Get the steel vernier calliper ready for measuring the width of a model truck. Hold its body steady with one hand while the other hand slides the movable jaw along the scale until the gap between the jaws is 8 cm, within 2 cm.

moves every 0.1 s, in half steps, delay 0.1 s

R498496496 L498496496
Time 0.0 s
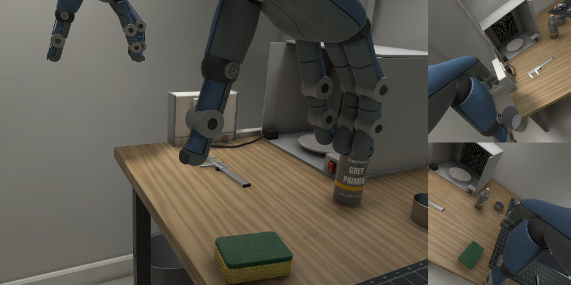C518 R519529353500600500590500544154t526483696i537667699m507668700r478668694e493385257 L437522471500600500411500455154t526517696i537333698m507332700r478331694e346370426

Ri499500500m500497500
Ri496500500m500469498r500484502
R500498498i493500499m501430477r500434490
Ri492500499m503415440r502407454
Ri494501499m503439433r504421417
Rm503475453r504464427
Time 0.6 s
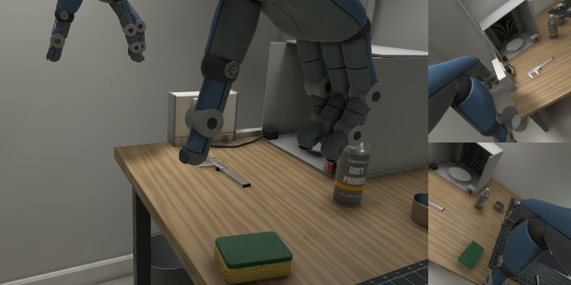C518 R519529353500600500590500544122t526483696i530667698m508595673r478600680e493385257 L437522471500600500410500455154t526517696i537333698m507332700r478331694e346370426

hold
Rm500498490r500501489
Rm500500493
Rm500500495r500500499
hold
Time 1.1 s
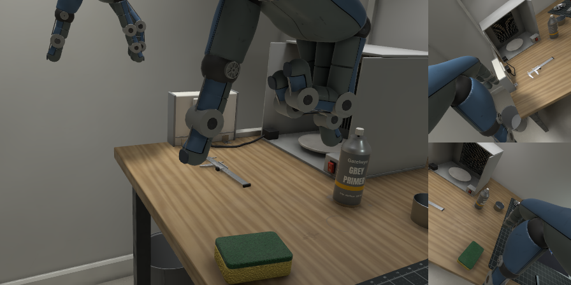C518 R519529353500600500590500544111t526482696i527668697m510570622r482565607e493385257 L437522471500600500410500455154t526517696i537333698m507332700r478331694e346370426

Lt501500500i500499500
Lt532481504i501489496m500493499r500498500
Lt580435493i504465482m500477496r499486496
Lt593388464i507453471m500454488r497474490
Lt553363433i509447457m501442474r493452473
Lt493382431i506470472m501451469
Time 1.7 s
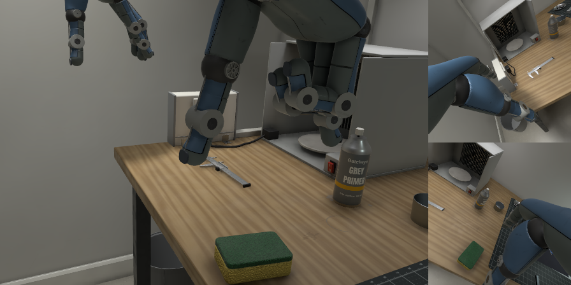C518 R519529353500600500590500544111t526482696i527668697m511570620r482564607e493385257 L437522471500600500411500455127t607457689i541302683m507306695r477317689e346370426

Lt468430457i503485484r495469475
Lt474472485i500500499m500488488
Lt494501504i493521520m499512510r499496496
Lt493523516i485567544m498576536r501545528
Lt480545519i485617543m500647509r507624523
